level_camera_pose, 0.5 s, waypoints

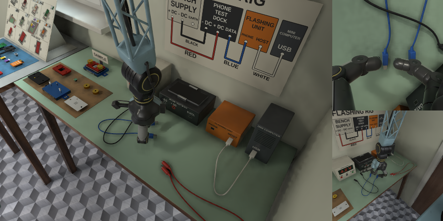R -50 642 560, 2 99 14, 12 -14 98, 20, tips 0 -23 158, 30 125 157, 0 20 160, -30 123 159. Camera 676, 2 69 72, 100 -3 0
R487660390502599514512486598020t500500500i500500500m500500500r500500500

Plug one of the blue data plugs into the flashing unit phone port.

R488665389502598517511482598011t500505499i500499500m500495498r500500499
